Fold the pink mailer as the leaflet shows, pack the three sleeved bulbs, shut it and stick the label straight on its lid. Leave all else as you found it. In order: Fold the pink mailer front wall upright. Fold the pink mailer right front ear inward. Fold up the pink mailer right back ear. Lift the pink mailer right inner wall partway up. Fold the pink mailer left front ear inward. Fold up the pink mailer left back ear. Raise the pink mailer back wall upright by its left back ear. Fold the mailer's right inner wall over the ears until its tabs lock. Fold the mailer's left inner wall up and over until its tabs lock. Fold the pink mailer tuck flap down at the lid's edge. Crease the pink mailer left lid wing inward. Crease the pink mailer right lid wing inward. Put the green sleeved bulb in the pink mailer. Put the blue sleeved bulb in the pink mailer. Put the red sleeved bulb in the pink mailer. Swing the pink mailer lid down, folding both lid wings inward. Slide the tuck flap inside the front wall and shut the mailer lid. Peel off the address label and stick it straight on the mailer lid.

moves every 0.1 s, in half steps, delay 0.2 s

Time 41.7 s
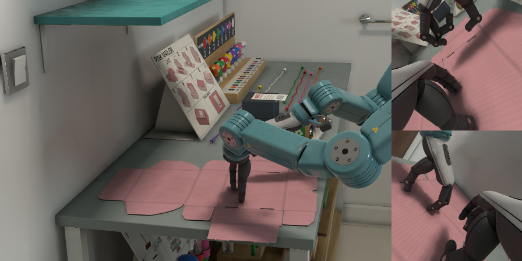C518 R537653648475597501403475500029t516517607i516577608m506543574e623632697 L521662624499600501506501400057t515488625i521418626m504414626e572616552

Lt500496500i500498499m500506500
Li500499500
Lt501497500
Lm500506500
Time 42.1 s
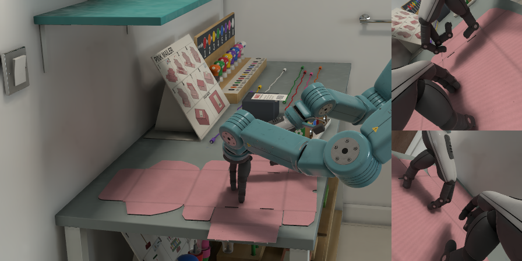C518 R536654649476597501403476500029t516517607i516577608m506543574e623632697 L521662625499600501506501400058t515489625i521416625m504415626e572616552

R499504498
Lt501498500m500506500
hold
Lm500507500
Lt501498500
R502502499
R519506496499498496500 Lt501499500
R541512493500498490500
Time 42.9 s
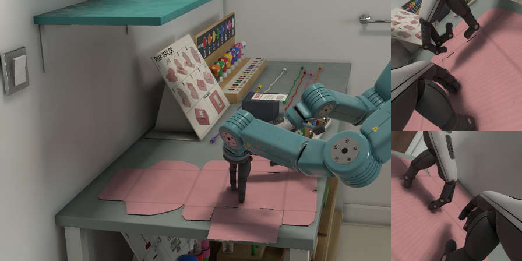C518 R536655648476597501403476500029t516517607i516577608m506543574e623633697 L521662625499600501505501400058t515489624i521416626m504416625e572616552

R558516488501498487500
R568516486501498487500
R573518485500498486500 Lt500500501m500504500
R573520485500500486500
